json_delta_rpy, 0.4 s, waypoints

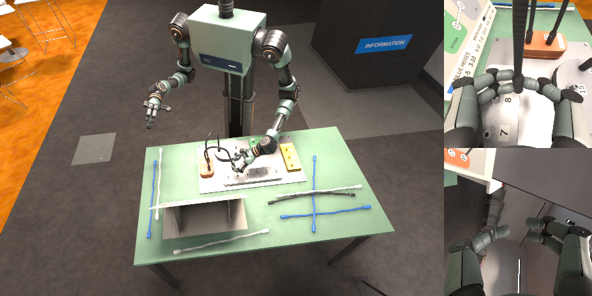R 533 -162 421, 90 44 -1, -17 36 92, 23, tips 0 -20 129, 12 19 131, -12 20 131. L 384 176 90, 47 -65 -59, -83 -56 -3, 10, tips 0 15 129, 12 -13 130, -12 -13 130. Base. Camera 1054 489 1188, -54 -30 -78, -44 90 -4

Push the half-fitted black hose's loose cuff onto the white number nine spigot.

{"right": {"position": {"x": 0.2, "y": -0.1, "z": -0.1}, "rotation": {"roll": -0.1, "pitch": 0.0, "yaw": 0.0}, "thumb": {"thumb_x": 0.0, "thumb_y": 0.2, "thumb_z": 0.0}, "index": {"index_x": 0.0, "index_y": -0.1, "index_z": 0.1}, "middle": {"middle_x": 0.0, "middle_y": 0.1, "middle_z": -0.1}}, "left": {"position": {"x": 48.7, "y": -5.4, "z": 7.8}, "rotation": {"roll": -12.1, "pitch": -8.3, "yaw": -2.1}, "grip": 0.00, "thumb": {"thumb_x": 0.0, "thumb_y": -13.1, "thumb_z": -7.2}, "index": {"index_x": 0.0, "index_y": 13.8, "index_z": -7.9}, "middle": {"middle_x": 0.0, "middle_y": 12.7, "middle_z": -6.9}}, "base": {"forward": 0.0, "left": 0.1, "turn_left": 0.0}}
